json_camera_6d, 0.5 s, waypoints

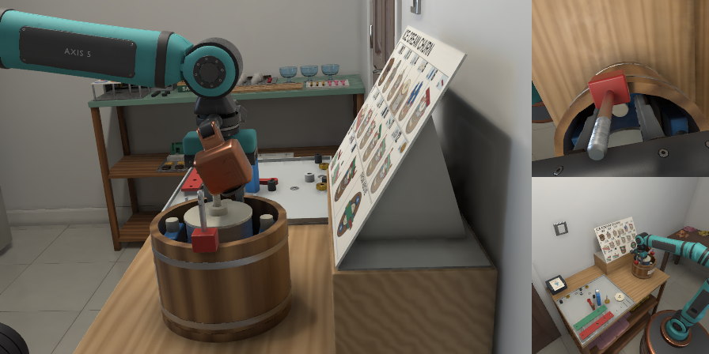R -65 45 944, 6 94 32, 99 -3 -10, 36. Camera 1284, -7 -95 -32
{"arm": {"position": [-0.065, 0.045, 0.944], "rotation": [0.087, -0.328, 0.941, 0.994, -0.031, -0.102], "gripper": 0.036}}

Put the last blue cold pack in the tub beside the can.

{"arm": {"position": [-0.070, -0.016, 0.923], "rotation": [0.087, -0.329, 0.940, 0.994, -0.030, -0.102], "gripper": 0.036}}
